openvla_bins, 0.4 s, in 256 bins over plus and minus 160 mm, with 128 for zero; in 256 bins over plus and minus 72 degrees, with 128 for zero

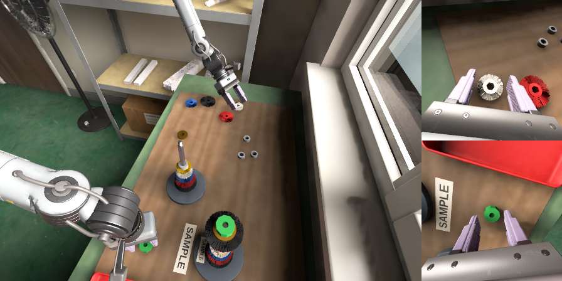R -169 253 513, -2 64 77, -97 18 -17, 45. L 121 -162 894, 55 82 17, -68 56 -48, 59. Base. Camera 615, 2 -64 -77

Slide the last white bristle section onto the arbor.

128 128 128 128 128 128 122 128 130 130 128 128 128 102 128 128 128
